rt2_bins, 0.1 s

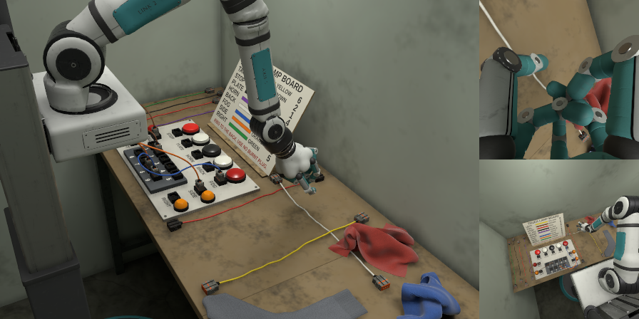R 600 -144 104, 56 -6 -83, 9 -99 13, 29, tips 0 -35 147, 25 -8 108, -4 -6 133, -14 20 147, 20 7 93. Base. Camera -124 -1027 894, 41 73 -54, 87 -49 1

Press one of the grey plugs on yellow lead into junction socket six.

0 135 109 126 124 115 129 209 128 128 128 128 128 128 128 128 128 128 128 128 128 128 128 128 128 128
